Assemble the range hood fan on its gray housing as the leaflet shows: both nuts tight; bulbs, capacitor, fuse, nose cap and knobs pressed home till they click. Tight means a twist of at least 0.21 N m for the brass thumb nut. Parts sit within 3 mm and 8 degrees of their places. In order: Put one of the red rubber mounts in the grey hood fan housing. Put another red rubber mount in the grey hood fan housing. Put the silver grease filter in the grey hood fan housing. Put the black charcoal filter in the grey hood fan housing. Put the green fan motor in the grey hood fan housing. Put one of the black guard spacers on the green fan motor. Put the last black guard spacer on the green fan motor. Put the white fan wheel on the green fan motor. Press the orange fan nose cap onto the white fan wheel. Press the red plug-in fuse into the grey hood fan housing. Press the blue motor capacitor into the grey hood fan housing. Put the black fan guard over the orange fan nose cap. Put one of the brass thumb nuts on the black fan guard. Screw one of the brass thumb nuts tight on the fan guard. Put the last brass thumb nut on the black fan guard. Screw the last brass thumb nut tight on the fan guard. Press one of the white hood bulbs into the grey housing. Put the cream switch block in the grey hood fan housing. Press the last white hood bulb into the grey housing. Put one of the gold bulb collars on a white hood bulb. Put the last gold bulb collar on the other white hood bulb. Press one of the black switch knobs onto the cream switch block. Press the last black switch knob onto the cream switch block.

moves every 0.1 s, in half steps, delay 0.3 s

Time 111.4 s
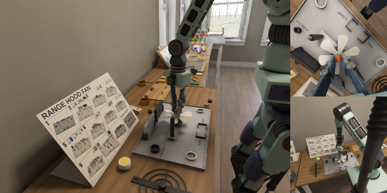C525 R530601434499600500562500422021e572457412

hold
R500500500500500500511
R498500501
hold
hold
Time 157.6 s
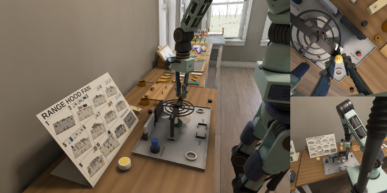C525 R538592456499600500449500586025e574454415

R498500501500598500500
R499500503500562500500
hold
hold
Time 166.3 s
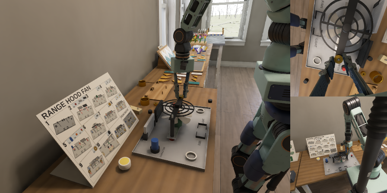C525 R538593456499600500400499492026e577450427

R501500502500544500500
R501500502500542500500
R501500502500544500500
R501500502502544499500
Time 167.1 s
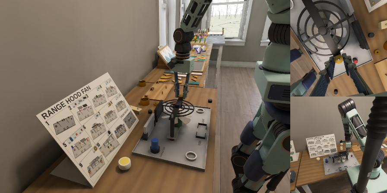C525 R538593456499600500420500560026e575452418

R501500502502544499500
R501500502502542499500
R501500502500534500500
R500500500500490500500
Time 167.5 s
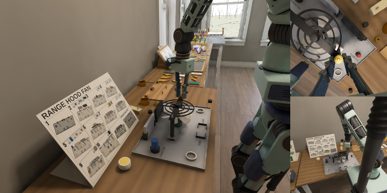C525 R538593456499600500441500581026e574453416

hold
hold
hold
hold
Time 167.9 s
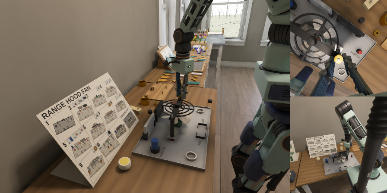C525 R538593456499600500447500585026e574454415

R500500500500506500500
R500500500500512500500
hold
R500500500500506500500
hold
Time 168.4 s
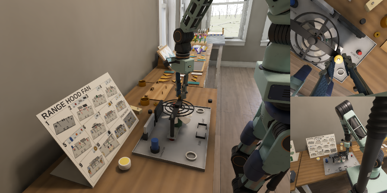C525 R538593456499600500448500585026e574454415

hold
R500500500500504500511
hold
hold
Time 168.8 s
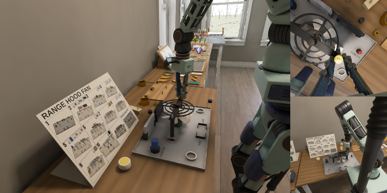C525 R538593456499600500451500587026e573454414

hold
R500486500
R500462500
R498444505500492500500
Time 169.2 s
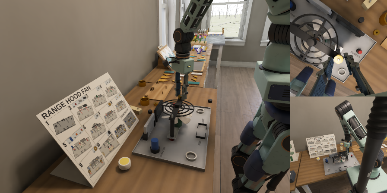C525 R538593456499600500452500588037e573454414

R490440513500478500500
R479452526500456500506
R469476539500434500500
R463496550499420498500
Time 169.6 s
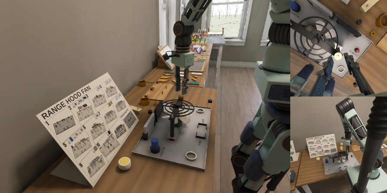C525 R538584457499600500448500585037e578451413

R458510555499410498500
R456522555500408500500
R456532555501406502500
R456538555501406502500
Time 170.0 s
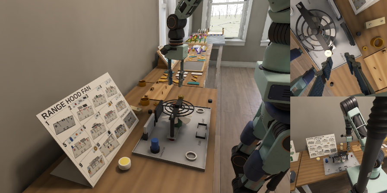C525 R531579466500600500413500549043e578449420

R456542555501408502500e465540560
R456544555501408502500e465544562
R458544555501408502500e471544566
R457550557499406503500e473550570
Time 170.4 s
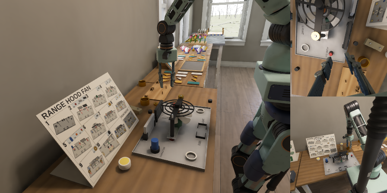C525 R521587478500600500402500480043e570456434

R456558555499408503500e475560569
R465568545501424502500e477562559
R477578529501450502500
R488574514501474502500
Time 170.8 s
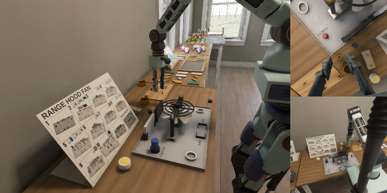C525 R511597490500600500437500422043e563466448

R497558503
R499536498
R499516498
hold
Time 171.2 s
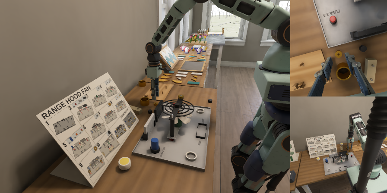C525 R507613496500600500466500406043e557480459

hold
R502514499
R502530499500502500500
R502536499
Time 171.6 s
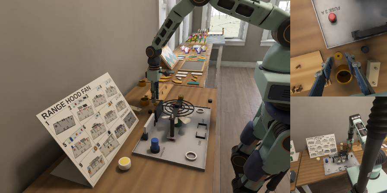C525 R507616496499600500466500406043e556483459

R500526500
R501514502
hold
hold
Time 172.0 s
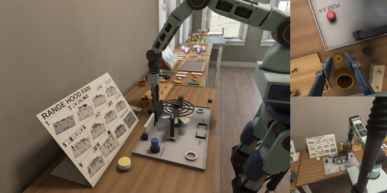C525 R507622495500600500465500406043e555487460

R500500500500500500473
hold
hold
hold
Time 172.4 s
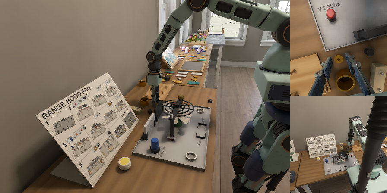C525 R507623496499600500465500406043e555488461

hold
hold
hold
hold
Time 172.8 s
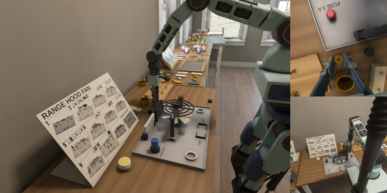C525 R507623496499600500465500406027e555488461

R501474493500492500500
R502446484500480500500
R504420468500458500500
R508414451500438500500
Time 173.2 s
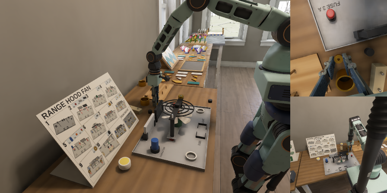C525 R507621495500600500467500406026e555486460

R511420439500420500500
R513436432499410498500
R512452430499408498500
R510462431499408498500
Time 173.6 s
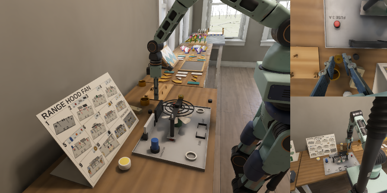C525 R508606487498600501501501400026e560474457

R512468430499406498500
R513474432499408498500
R512476430500408500500
R512478430500410500500
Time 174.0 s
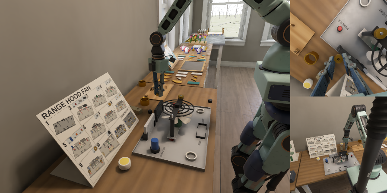C525 R511596472499600500565501424026e568462454

R512480430499408498500e514480488
R512484430499408498500
R510486431500408500500
R513490432500408500500
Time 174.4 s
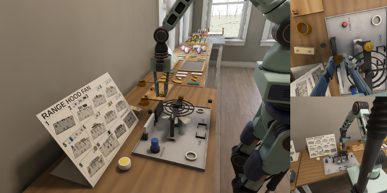C525 R514591457499600501599501484026e573456452

R513490432497408499500
R511492433497410499500
R511492433500408500500
R512494430500408500500
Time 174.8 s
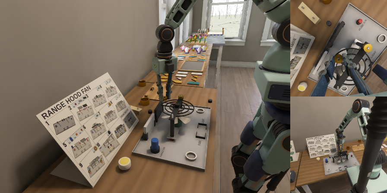C525 R517588442499600501586501552026e576453450

R512492430500408500500
R513494432499410498500
R510496437497416499500
R509498444498422501500
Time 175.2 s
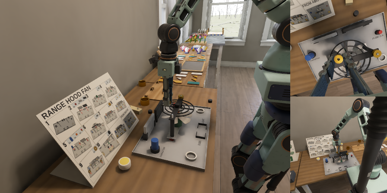C525 R519586427499600500533500594026e576453450

R506502458498442501500
R504508472500464500500
R501508487500482500500
hold
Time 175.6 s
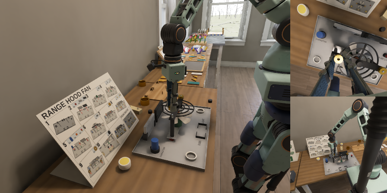C525 R522585414499600500472500596026e575454450

hold
hold
R500502500
R501506502
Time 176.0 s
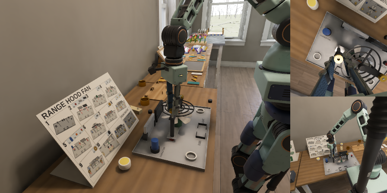C525 R522587412499600500461500592026e573456450

R501510502
R500510500
R500510500
R500510500
